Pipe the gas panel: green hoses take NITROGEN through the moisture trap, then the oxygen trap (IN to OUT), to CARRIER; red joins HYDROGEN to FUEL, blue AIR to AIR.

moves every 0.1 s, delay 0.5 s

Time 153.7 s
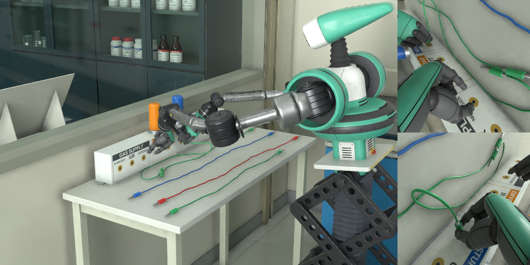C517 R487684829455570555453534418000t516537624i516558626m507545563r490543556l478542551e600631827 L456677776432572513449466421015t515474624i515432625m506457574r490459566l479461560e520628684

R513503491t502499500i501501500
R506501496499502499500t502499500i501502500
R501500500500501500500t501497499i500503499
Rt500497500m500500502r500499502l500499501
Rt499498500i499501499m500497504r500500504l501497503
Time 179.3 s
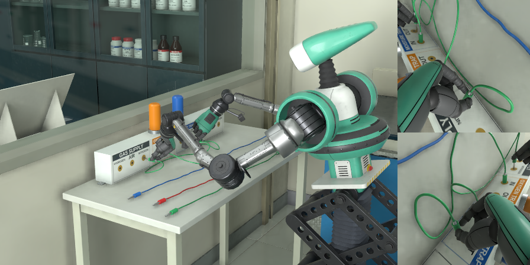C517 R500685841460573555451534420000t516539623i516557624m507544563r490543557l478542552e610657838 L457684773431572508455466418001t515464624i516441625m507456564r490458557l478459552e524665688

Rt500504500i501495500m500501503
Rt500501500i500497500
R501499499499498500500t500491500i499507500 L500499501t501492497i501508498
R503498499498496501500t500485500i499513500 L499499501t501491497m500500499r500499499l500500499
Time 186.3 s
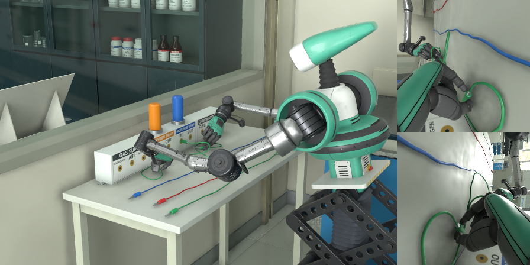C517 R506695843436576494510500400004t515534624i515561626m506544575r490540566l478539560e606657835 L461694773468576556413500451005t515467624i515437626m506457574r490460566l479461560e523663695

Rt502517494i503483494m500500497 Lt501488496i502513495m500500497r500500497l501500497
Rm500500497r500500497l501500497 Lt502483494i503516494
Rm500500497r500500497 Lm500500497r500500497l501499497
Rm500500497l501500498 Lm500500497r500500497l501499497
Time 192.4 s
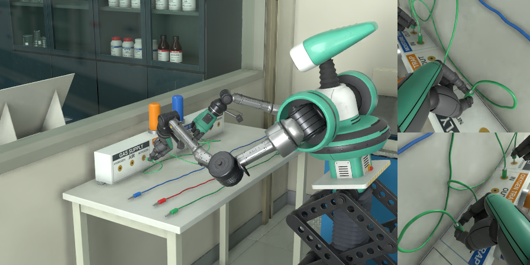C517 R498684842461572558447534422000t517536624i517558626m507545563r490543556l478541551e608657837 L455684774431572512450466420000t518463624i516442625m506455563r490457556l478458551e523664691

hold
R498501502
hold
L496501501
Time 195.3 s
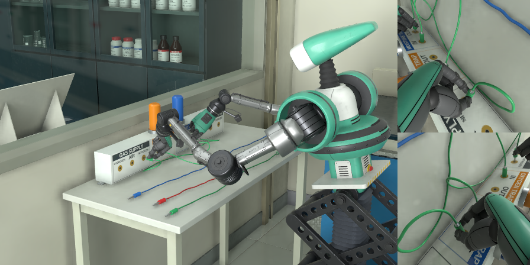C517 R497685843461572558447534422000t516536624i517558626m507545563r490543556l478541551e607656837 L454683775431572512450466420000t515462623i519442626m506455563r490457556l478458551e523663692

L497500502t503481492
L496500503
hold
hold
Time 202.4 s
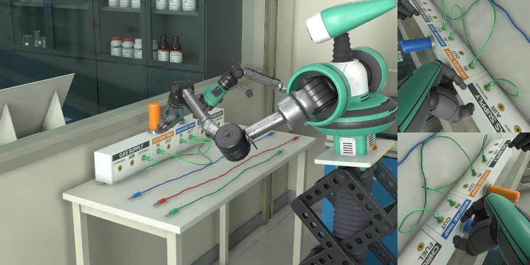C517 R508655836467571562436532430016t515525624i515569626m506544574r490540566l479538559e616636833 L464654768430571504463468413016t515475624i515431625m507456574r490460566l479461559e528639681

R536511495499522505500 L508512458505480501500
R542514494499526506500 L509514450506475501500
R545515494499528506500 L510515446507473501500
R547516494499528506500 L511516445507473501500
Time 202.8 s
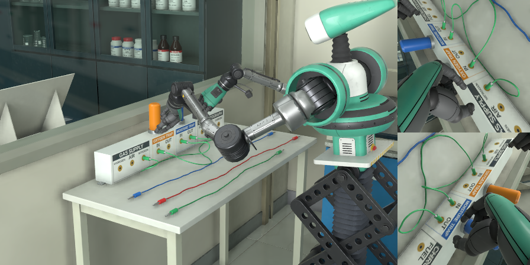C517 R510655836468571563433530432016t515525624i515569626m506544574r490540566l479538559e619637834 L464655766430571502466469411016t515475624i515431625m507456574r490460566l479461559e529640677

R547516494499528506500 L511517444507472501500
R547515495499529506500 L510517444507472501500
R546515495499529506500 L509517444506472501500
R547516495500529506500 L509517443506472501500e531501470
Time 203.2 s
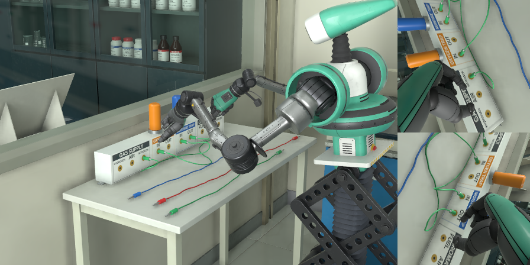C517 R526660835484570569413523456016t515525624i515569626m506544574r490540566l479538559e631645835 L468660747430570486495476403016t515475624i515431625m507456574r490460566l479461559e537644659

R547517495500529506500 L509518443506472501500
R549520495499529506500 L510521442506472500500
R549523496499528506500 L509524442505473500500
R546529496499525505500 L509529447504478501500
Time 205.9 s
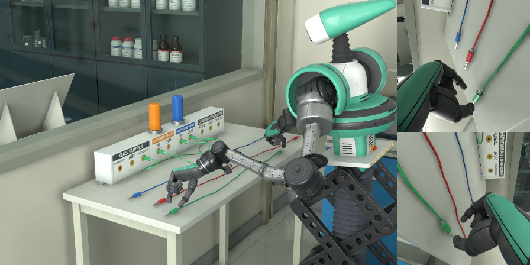C517 R583689828536577552418500557016t515525624i515569626m506544574r490540566l479538559e663659823 L482689682463576447582500443016t515475624i515431625m507456574r490460566l479461559e577649631

hold
Lt501498500
Rt501501501 Lt502492498i501506499m500500498r500500499l500500499
Rt501504501i500494500 Lt502486497i501512498m500500497r500500497l500500497
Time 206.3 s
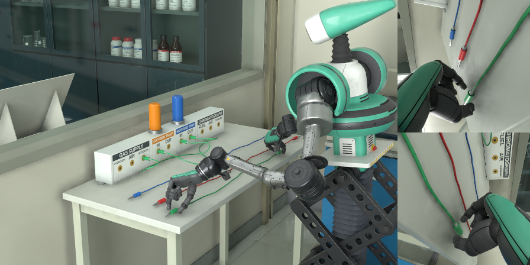C517 R583695826536577553418500557016t515525624i515569626m506544574r490540566l479538559e663660821 L482694681464576447583500444016t515475624i515431625m507456574r490460566l479461559e578650632

Rt501504500 Lt503485496i502514497m500500497
Rt501506500 Lt502489497i502511497m500500497r500500497
Rt501507500i501492500 Lt501492498i501509498m500500497r500500497l501499497
R501502500t501505500 Lm500500497
Rt501506500i501491499 Lt500492498i501509497m500500497r500500497
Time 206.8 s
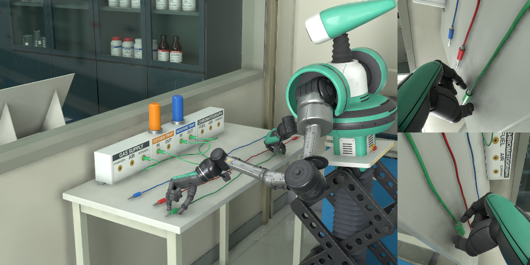C517 R583695826536577553418499557016t514525624i515569626m506544574r490540566l479538559e663660821 L482695681464576447583500444011t514471624i515433625m507456573r490460565l479461559e578651632

Rt501506500i502489499 Lt501490497i502510497m500500497r500499497l500500498
Li502511497m500500497l500500498
Rt500502500i501491499 Lm500500497r500499498
Rt501507497i502489496m500500499r500500499l500501500
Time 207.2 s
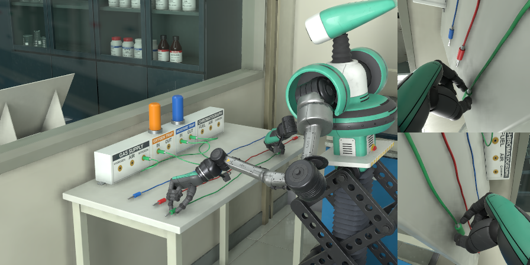C517 R583695826536577553418499557008t514531625i515565627m506544574r490540566l479538559e663660821 L482695681464576447583500444000t516463622i516440624m507456569r490460561l479460555e578651632

Rt502513495i503484494m500500497r500500497l501501498 Lt501489497m500499498r499499498l500499499
Rt503518493i504480491 L500501499
R501500501500499499500t502516494i504480492m500500497r500500497l501501497 L500497502500501499500
R499494503500497498500m500500497r500500497 L500490508499503499500t502488496i502512496r500498499l500499499
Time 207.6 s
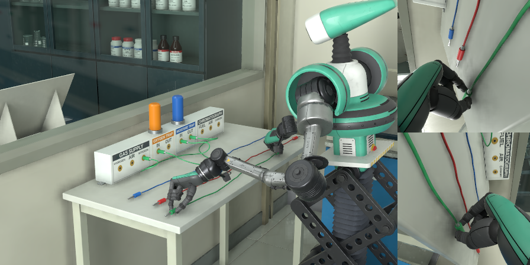C517 R583695826536577553418499557002t515535625i515560627m506544574r490540566l479538559e663660821 L482695681464576447583500444000t515463622i516440624m507456566r491459558l479460553e578651632

R496484506500494497500m500500497l500500498 L500479518498507500500t501490497i501510497m500500499
R492472511500490497500t502513496i501483494m500500497r500500497l500500498 L501468527497512500500t500495499i500506498
R488466517500485497500t502509498i499488496m500500497l500500498 L502464539497516499500t500497500i500504499
R484467523500481496500t502508498i499489497m500500497r500501497l500501498 L504468550496519499500m500500501r500501501l500500501
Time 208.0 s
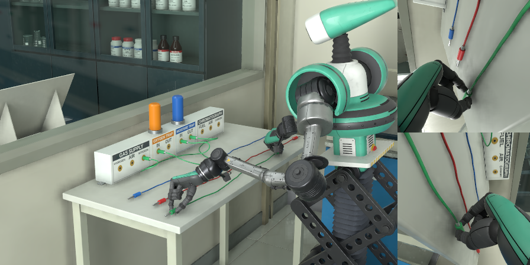C517 R583695826536577553418499557000t515537624i516559626m506544572r490540563l479539557e663660821 L482695681464577447583500444000t515463623i516440625m507455563r490458556l479459552e578650632

R481473528501479495500t502510497i500488496m500500497l500501498e504473526 L505477558495520499500t501495499
R479481532501478494500t503513496i502487496m500500497r500501498l500501498 L505485562495520499500t501493497i501506498
R479489534501477494500t503514495i503486495m500501498r500501498l500501498 L506490563496521499500t501492497i501507498
R479494534500477495500t503516494i503484494m500501498 L506494564496521499500t501491497i502509497m499500500r500499499l501500499
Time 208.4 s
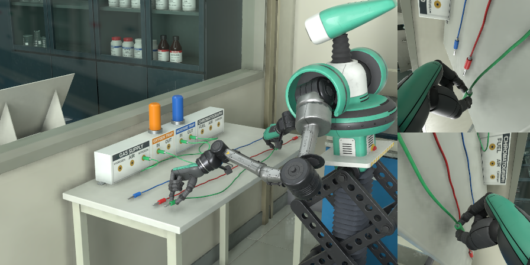C517 R581689829534575556413501550000t514537624i518558626m506544568r490540561l479540555e663658824 L482687688459575449577498436001t515463623i516440625m507455563r490457556l478458551e573648631

R479497534500477495500t502517494i502482493r499501499 L506496564496521499500t501490497i502511497
R478498534500477495500t502518494i502482493r499501499 L506497564496521499500t501488496i502512496m500500499
R478498535501476495500t502517494 L506498564496520499500i501513496
R479498535501476495500 L507498564496520499500t501486495i502513495
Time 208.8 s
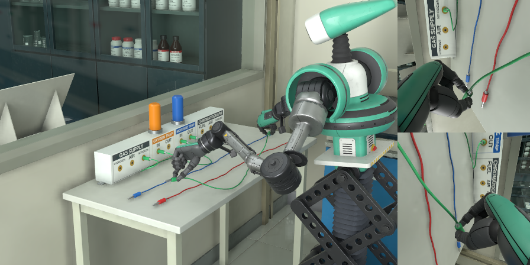C517 R571677842520572566402509519001t515535625i516558626m506544564r490541558l478541552e665645836 L483676714446572457554491416001t515464624i516440625m507455563r490458557l478458552e556648640

R479499535500477496500 L507498564496521499500
R479499535500477496500 L507498564496521499500
R478498535501477495500 L506498564496521499500
R478498536501477495500 L506498564496521499500
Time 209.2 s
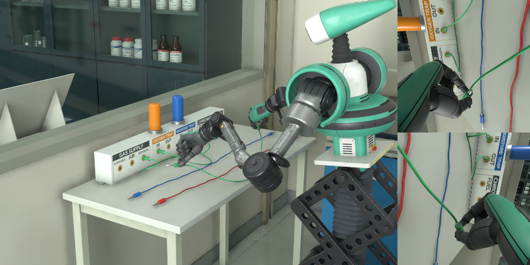C517 R561676855503571571402517486001t515536624i516558626m506545563r490542556l478542551e666637841 L484675740436571469527483405000t515463623i516440625m506455563r490457556l478458551e546653658

R478501534500478495500 L505499564497521499500
R479505532500478495500 L504500563496521499500
R480510526501479496500 L501506556496521499500
R483518520501481496500 L495516546496521499500
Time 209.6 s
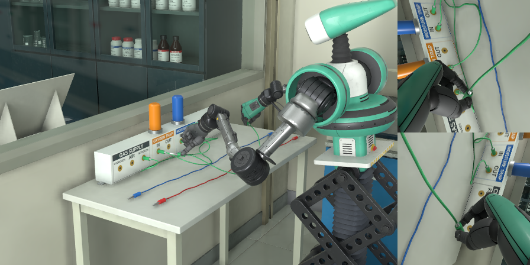C517 R551675870484570570414524456001t515536624i516558626m506545563r490543556l478542551e661633844 L486674767431570483499476403000t515463623i516441625m507455562r490457556l478458551e539654678

R486521512501486497500t502515495i503485494 L491522531497518499500
R490517507501490498500t501510497i502489496 L491521517498513499500
R495510503501494499500t501508498i501491497 L493515507499507500500
Rt501509497m500500501 L497507502500503500500
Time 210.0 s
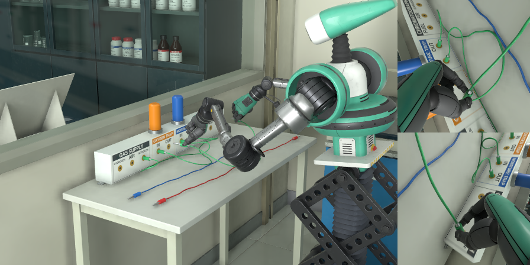C517 R541676883468571563434531432001t515536624i516558626m506545563r490543556l478542551e647633845 L487674794429571499470469410000t515463623i516441625m507455562r490457556l478458551e535648698

Rr500500501 Lt501491497i500508497
Rl501500501 Lt501495499i500504499
Lm500500501r499500501l500500501
hold
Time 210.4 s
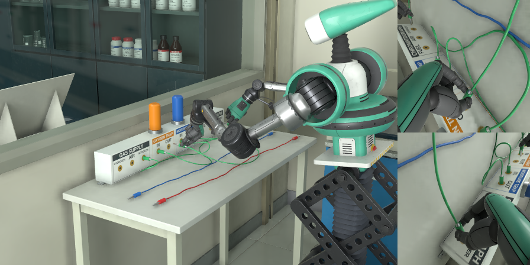C517 R535683888460572557448533421001t515536624i516558626m506545563r490543556l478542551e639634843 L483681805431572510452466419000t515463623i516441625m507455562r490457556l478458551e535645706

R498500502 L498500501500500499500
R496501504500498500500 L493501502498499497500
R494501504500497500500 L491501503498499497500
R494501504 L492501504499499498500
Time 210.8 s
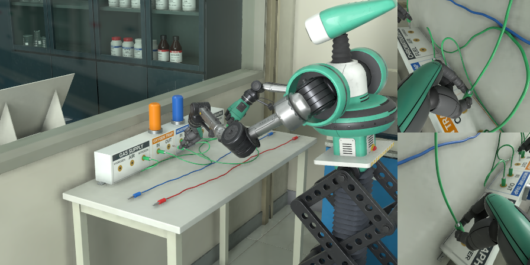C517 R535684888459572556450534420001t515535624i516558626m507545564r490542557l478542551e638634843 L483683805432572512450466421001t515463624i516440625m507455562r490457556l478458551e535644707

R494500504 L494500504
R493499504 L494499504
R494499503 L495499504
hold
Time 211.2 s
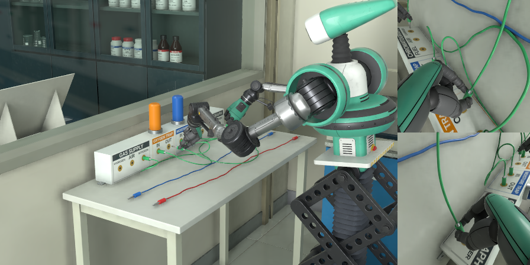C517 R534684889458572556451534420001t515535624i516558626m507545564r490543557l479542552e635634842 L481683806433574510450466421001t516463624i516439625m507455563r489457557l478458552e535642710

hold
hold
hold
R499500501t501513496i502486495 L498499501t500491497i502510497m500500501
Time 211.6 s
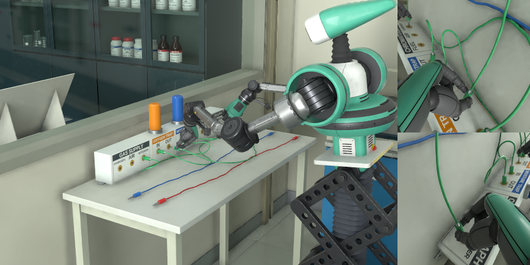C517 R531685891458572555452534419001t515535624i516558626m507545564r490543557l479542552e630633842 L478684808434575510450466420001t516463624i516439625m507455563r489457557l478458552e535640713

R497499503t501515496i502484495 L497498502t500489496i502512496
R496499503r500500499l500500499 L496498503m499500500
R496499502i503484495m500500499 L497498503m500500499r500500499l500500499
Rt501517494i503481493r500501499 L497498502t500489496
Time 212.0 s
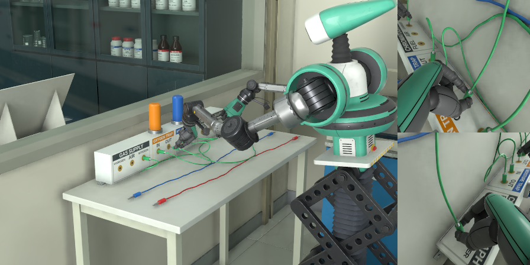C517 R531685891458572555452534419001t515535624i516559626m507545564r490543557l479542552e630633842 L478684808434575510450466420001t516463624i516439625m507455563r489457557l478458552e535640713

R497499502t502520492i504478491 Lt500486495i502514495
R497499502t502523491i505476490 L497501501t501484494i502515494
R496499502t502525489i505473488 Lt502482493i503517493
R496499503t502528488i506471486 L496500502t502480492i504520492
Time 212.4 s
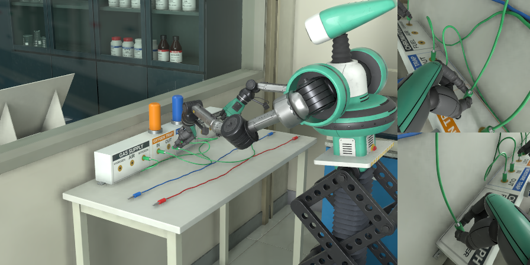C517 R530685892458572555452534419001t515536625i516558626m507545564r490542557l479542552e628633841 L476683809434575510450466420000t515463624i516440625m507455564r489457557l478458552e535639714

R495500503t502529487i506470485 L495500502t502477490i504522490
R495500503 L495501503t502477489i502523489
R495500503 L496503501499500500500t503482491
L496502501
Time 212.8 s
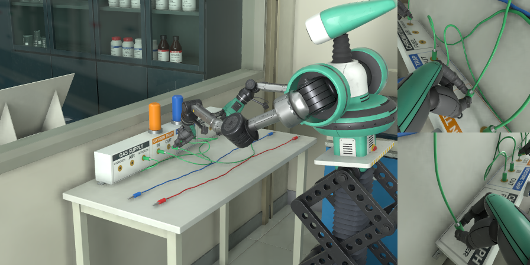C517 R529684892458572555452534419000t516536625i516558626m507545563r490543556l478542551e627632841 L476683809434575510450467420000t515461623i516442624m507455563r490457556l478458551e535638715

Lt505488495i501514494
Lt503505504i497492503m499501511r500503510l501503509
Lt502504504
hold
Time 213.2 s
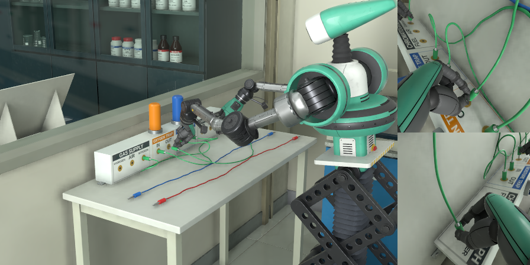C517 R528684893458572555452534419000t516536625i516558626m507545563r490543556l478542551e625632840 L475682810434575510450467420000t513455621i519447623m507455563r490457556l478458551e535637717

Lt501501501i499500500
L499503499t501503500m500500501
L498504499t501507501i500501500
L498505498t501509501
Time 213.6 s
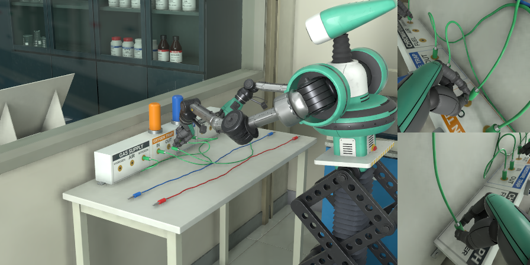C517 R528684893458572555452534419000t516536625i516558626m507545563r490543556l478542551e625632840 L475682810434575510450466420000t513455621i519446624m507456565r490458558l478459552e535637718

L498505498t501510501
L499506498t502508501
L499504499
Lt501501500
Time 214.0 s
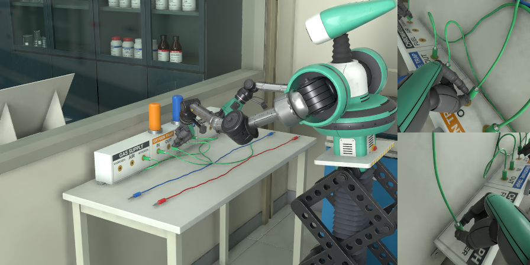C517 R528684893458572555452534419000t516536625i516558626m507545563r490543556l478542551e625632840 L474683810434575510450466420000t514456623i516441625m506457574r490460566l478461560e535637718

Lt500499500i500502499
hold
hold
hold
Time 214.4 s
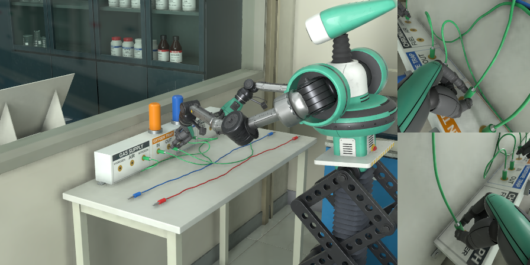C517 R528684893458572555452534419000t516536625i516558626m507545563r490543556l478542551e625632840 L474684810434575510450466420004t515467625i516439626m506457574r490460566l478461560e535638717

hold
hold
Li500502499
Li500503499
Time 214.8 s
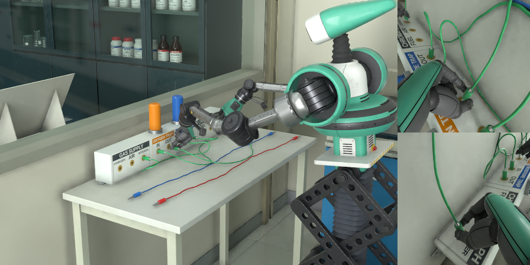C517 R528684893458572555452534419000t516536625i516558626m507545563r490543556l478542551e625632840 L474685809434575510450466421003t515467625i516440626m506457574r490460566l478461560e535638717

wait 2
Lt500494500i500499500
L500500501t500498499i500501500
L500500502t500491497i501508498m500500499r500500499l501499499
Lt501485494i503518494m500500497r500500497l501500497
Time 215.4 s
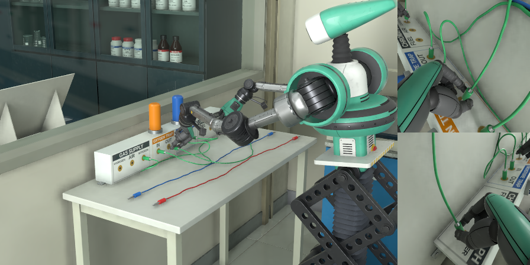C517 R528684893458572555452534419000t516536625i516558626m507545563r490543556l478542551e625632840 L474685809434575510450466421003t515467625i516440625m506456574r490460566l478461560e535638717

L499500502t502480492i504521491
L498500502m500500497r500500497l501500497
L498499502t502480493i503520492m500500497r500500497l501499497
Rt501529487 Lm500500497
L498500502m500500497r500499497l500500498
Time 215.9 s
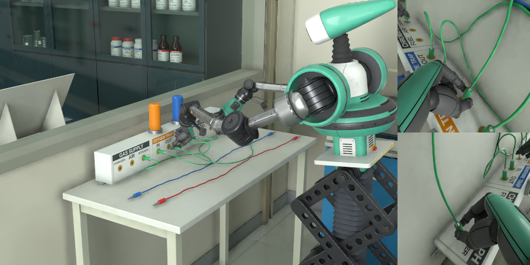C517 R528684893458572555452534419000t516536625i516558626m507545563r490543556l478542551e625632840 L474685810434575510450466420001t515464624i516440625m506456574r490460565l479461559e535637718

Lm500500497r500499497l500500498
hold
Lm500500497r500499498l500499498
hold
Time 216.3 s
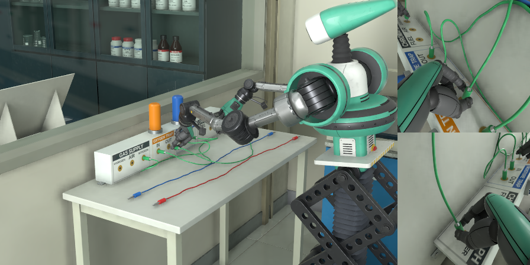C517 R528684893458572555452534419000t516536625i516558626m507545563r490543556l478542551e625632840 L474685810434575510450466421000t516463624i517442625m506456570r490460562l479461556e535637718

L498500501t500480492m500500497r500499498
L498500500
Lm500499498r500499499l500499499
L497501501
hold
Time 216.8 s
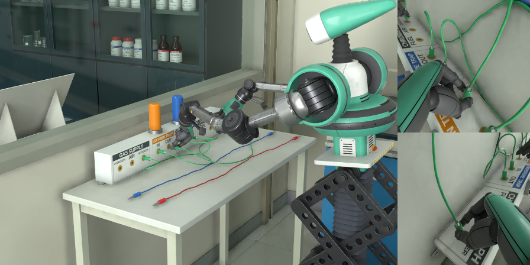C517 R528684893458572555452534419000t516536625i516558626m507545563r490543556l478542551e625632840 L474685810434575510450466421000t517463624i516442625m506456565r490459557l478459552e536637719

L497500502
L496500502
hold
hold
hold
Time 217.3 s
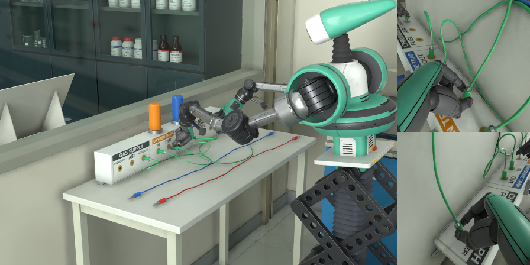C517 R528684893458572555452534419000t516536625i516558626m507545563r490543556l478542551e625632840 L474685810434575510450466421000t516463624i516442625m506455563r490458556l478459551e536636719

L496500501
L495500502
L495500502
L496500502
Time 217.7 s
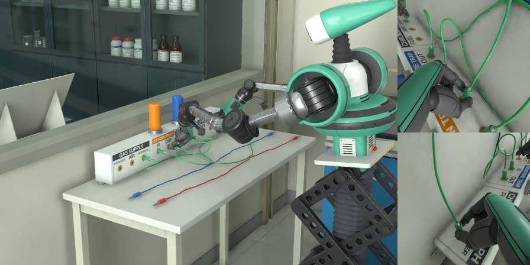C517 R528684893458572555452534419000t516536625i516558626m507545563r490543556l478542551e624632840 L473685810434575510450466421000t516463624i516442625m506455563r490458556l478458551e536636719

hold
L497500501
L497500501
hold
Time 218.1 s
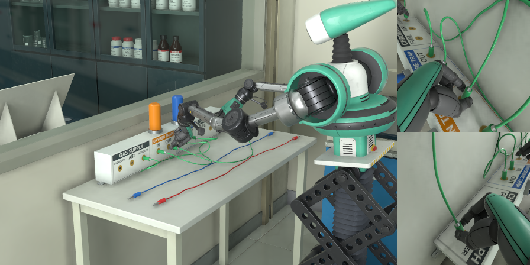C517 R528684893458572555452534419000t516536625i516558626m507545563r490543556l478542551e625632840 L472685811434575510450466421000t516463624i516442625m506455563r490458556l478458551e536635720

hold
R500499500t500515494i503484494 L499500500t500490497i502511496
R502500499t501500500i500499500 L501500498t499500500i500501500
R505501497500501500500t500499500i499501500 L506500495501500501500t500501500i500499500
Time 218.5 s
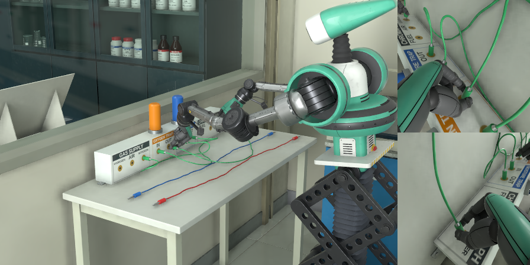C517 R528684893458572555452534419000t516536625i516558626m507545563r490543556l478542551e625632840 L472685811434575510450466421000t516463624i516442625m506455563r490458556l478458551e536635721

R508502495t500499500i499501500 L512499492502501502500t500501500i499499500
R511502494500502499500t501499500i500501500 L516499490502501502500t501502500i500499500
R510501494t501498500i500502500 L516498490501501502500t501502500i500498500
R507501497500501500500t500495500i499505499m500499504r500498503l501498502 L511499494501501502500i500498499
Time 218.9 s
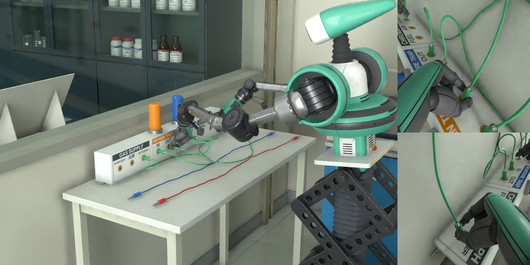C517 R528684893458572555452534419001t515536625i517558627m507545563r490543556l478542551e626632841 L472685811434575510450466421001t516464624i516441625m506455563r490458556l478458551e536636720

Rt499497500i499504499r500499503l501497503 Lt500502499i500499499m500500501
Ri499502499m500499508r500498507l500498505 Lt499502500m500500502r500502503l501502503
Rm500500505l500499504 Lm500501507r500502506l501502505
Rt500505500i501496500m500500507r500499506l500500506 Lt499498501i499500501m500501511r500501509l501502508
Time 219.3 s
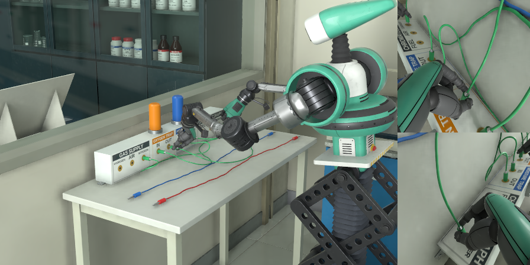C517 R532685891460572556450534420004t516533625i516560627m507545563r490543556l478542551e631634842 L478685807432573512450466420004t516466624i516439626m506455563r490458556l478458551e535642711

Rt500507500i501494500 L499500500t500496500i500502501r500500507
Ri501494500 Lt500495500i500503500
Rt500506500i501494500 L498501500t500494500i500506500l500500501
R498500500t500506500i500494500 L498500501i500506500
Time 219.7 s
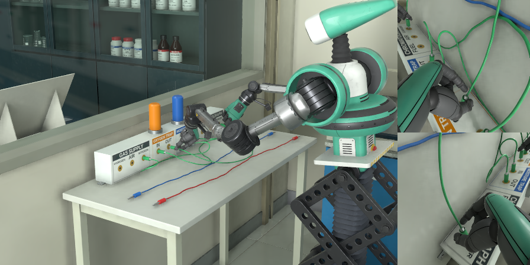C517 R532686891460572556450534421009t515530625i515564626m507543569r490541561l478539555e632634842 L479685807432572513450466421007t516468624i516437625m506455564r490459558l479460553e535643710

R495500503t500506500i501494500 L496500503t500495500
R493500505t500505498i500495498l501500499 L493499505t500497499i501503499
R490499507t500514495i502486495m500500497r500500498l501500498 L490500506500500500500t499492497i501508497m500500498r500500498l500500499
R487500508t500520492i503480492r500500497l501500497 L488500508t499486494i502513494m500500497r500500497l501500497
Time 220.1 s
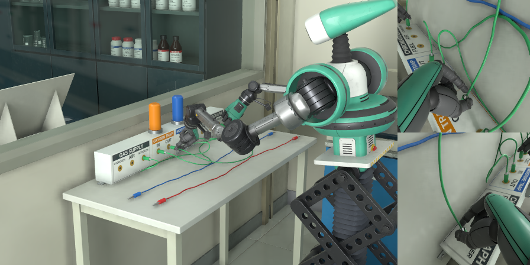C517 R532685891460572556450534421000t515536625i516558626m507544574r490540566l478539560e632634842 L478685807432572513450466421002t515464624i516439625m506456574r490460566l479461559e535643710

R486500509m500500497 L486501508t498484494i502515494m500500497
R485499510t500520493i503480493m500500497r500500497l501500497 L485500509t498484494m500500497r500500497
R487500508m500500497r500500497 L486501508t498484494m500500497r500500497l501500497
R489499506m500500497l500500498 L489500506m500500497
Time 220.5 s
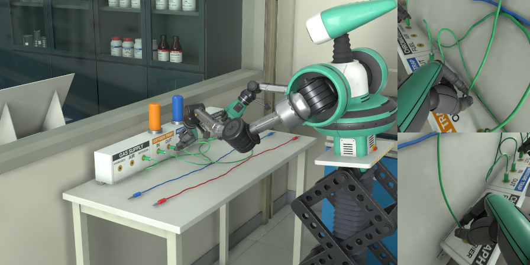C517 R532685891460573556450534420000t517539625i516556626m507544574r490540565l479539559e629633841 L477685808432572513449466421000t518462625i516442626m506456574r490460566l479461559e536641713

R490499504m500500497r500500497l500500498 L489500505m500500497r500500497
Lm500500497r500500497l500500498
Rm500500497r500501497l500501498
Lm500500497r500499498l500499498
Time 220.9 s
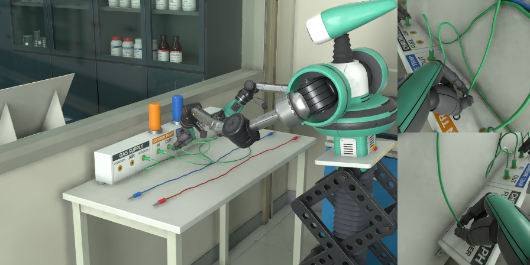C517 R529686893460573556450534420000t519541625i520553626m507544570r490540562l479539556e625632840 L475685810432573513449466421000t519462625i516444625m506456571r490460562l479461557e536639716

Rt495516494i496484493m500500498l500500498 Lt496488496i502511496m500500498
R494499502t494509496i495489495m500500501r500500501l500500501 L494500503t498496499i500504499m500500501r499500500l500500501
R496499501t493494499i494503498m500500506r500500504l501498503 L496500501t500501500i500499500r500501501
R498498500t494484500i495515500m500498508r500499504l500499506 L498501499t499502500
R500494498t495482500i497516499m500499507r500499507 L502499497t498502500i500499500
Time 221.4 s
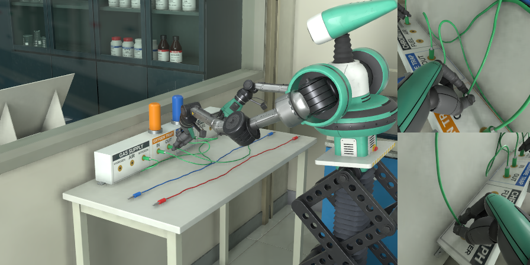C517 R528686894461573556450534421000t522542625i523552626m507544565r490541558l479540553e622631839 L474685810432573512449466421000t522462624i516443625m507456566r491460558l479461553e536638717

R505488494500503501500t496484500i497515499m499500504 L508491494501498500500t499502500i500499500
R513481492500506501500t499494500i499506500r500501503l501500502 L512482490501494500500t498506500i499495499m500500501r500500501l500500501
R523473488500513503500t500499500i500501500r500501501e546498513 L514473479503488500500t496510500i499491499m500501503r500500502l500500502
R533471485500519505500t500502500 L514471465505483500500t495509500i499492499m500501505r499499504l501501503
